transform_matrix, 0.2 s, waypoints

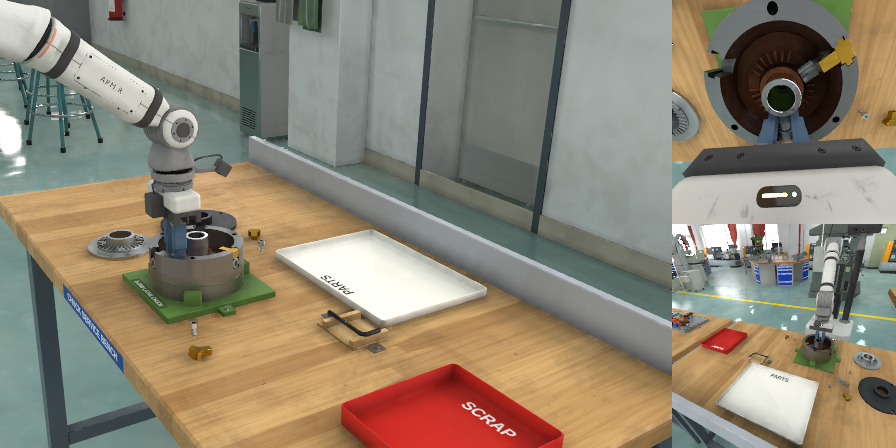R 492 79 72, 0 0 -100, 7 -100 0, 17. Camera 98 -1075 580, 49 80 -35, 86 -51 4
matrix: 0.998 0.066 0.001 0.492 0.066 -0.998 -0.001 0.079 0.001 0.001 -1.000 0.072; gripper: 0.017

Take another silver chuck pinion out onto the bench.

matrix: 0.998 0.066 0.002 0.492 0.066 -0.998 -0.001 0.079 0.002 0.001 -1.000 0.076; gripper: 0.000
